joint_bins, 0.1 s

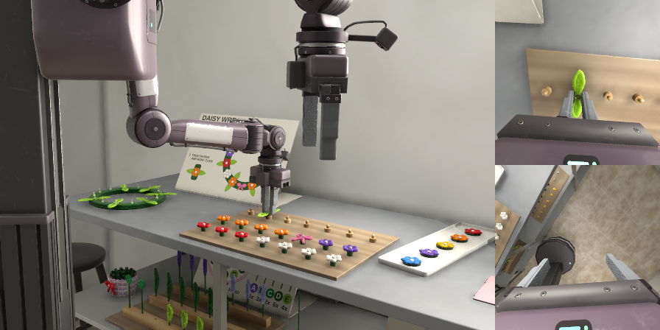R joints -30 120 23 122 -67 16 139, 393 -328 331, 0 0 -100, 0 -100 0, 110. L joints 2 0 25 85 11 -86 12, 417 394 36, 0 0 -100, 74 -68 0, 15. Torso joints 850. Base. Camera 236 -1038 434, 8 98 -18, 100 -8 1

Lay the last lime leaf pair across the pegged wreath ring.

128 128 128 128 128 128 128 255 127 129 128 134 128 123 128 19 128 128 128 128
